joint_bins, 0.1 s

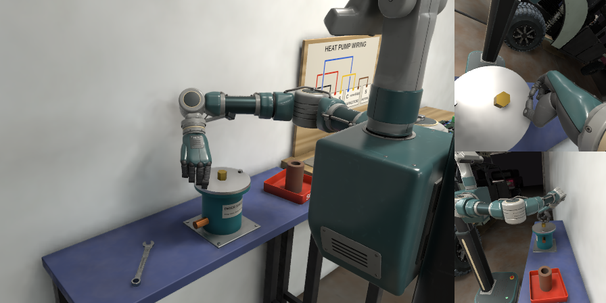R joints 88 22 -87 72 124 -95 -95, 511 -1 928, -1 0 -100, -83 55 1, 2, tips 18 34 105, 18 58 108, 7 44 71, -10 40 63, -21 39 57. Torso joints 632. Camera -198 606 1407, 66 -65 -38, -69 -72 2

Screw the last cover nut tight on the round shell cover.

127 137 129 138 127 144 149 0 128 128 128 128 128 128 128 128 128 128 128 128 128 128 127 129
